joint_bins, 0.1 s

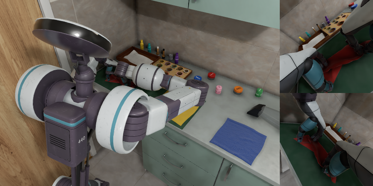R joints 88 21 -88 113 -148 85 -99, 618 139 36, 2 2 -100, 98 19 2, 0, tips 22 45 154, 30 61 154, 11 62 155. L joints 40 26 -4 112 33 -96 -3, 672 290 29, -9 6 -99, -94 32 10, 62, tips 21 -17 154, 30 -99 155, 5 -99 154. Torso joints 504. Base. Camera -394 -490 1004, 66 35 -66, 43 -90 -5

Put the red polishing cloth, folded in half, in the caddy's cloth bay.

130 127 129 127 130 128 127 0 128 128 128 128 128 128 128 128 128 129 128 128 127 128 128 128 134 128 128 128 128 128 128 128 128 128 128 128 128 128
